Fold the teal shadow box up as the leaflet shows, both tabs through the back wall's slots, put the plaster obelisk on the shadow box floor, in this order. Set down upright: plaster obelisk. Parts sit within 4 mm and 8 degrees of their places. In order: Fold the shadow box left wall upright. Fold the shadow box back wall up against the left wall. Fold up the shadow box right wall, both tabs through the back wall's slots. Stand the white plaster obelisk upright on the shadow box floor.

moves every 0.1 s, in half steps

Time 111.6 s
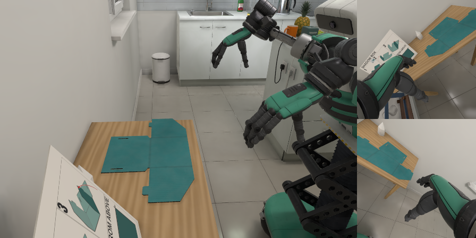C527 R546570504501600500400501498096t515488623i521606624m504606625r487607622l472604602e594550582 L551575384499600500600501501096t515512623i521394624m504394625r488393622l472396602e635579355

hold
R502490500 L502490500
R504474501500500502500e495498493 L504474501500500502500e504478501
R504454499e496490489 L504454501e506460503
R504446499e502476490 L504446501e505450505
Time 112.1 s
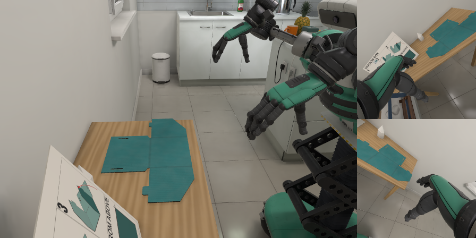C527 R547563504500600500400500498096t515488623i521606624m504606625r487607622l472604602e593549581 L551568384498600500600502501096t515512623i521394624m504394625r488393622l472396602e636575355

R504456501e506470491 L502454500e501454506
R498472502e505476495 L498472500500500498500e503464505
R494492501500500498500e501492494 L494490499e499482504
Re497506495 L494504501
hold
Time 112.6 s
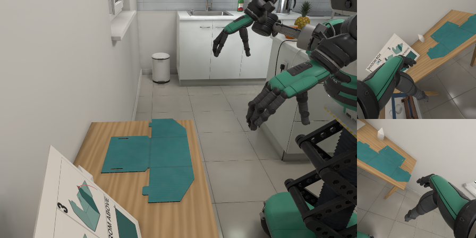C527 R546559505501600500400501498096t515488623i521606624m504606625r487607622l472604602e594545580 L551564384499600500600501501096t515512623i521394624m504394625r488393622l472396602e636568356

L500498500
hold
hold
R500498500 B501500500
B504501500
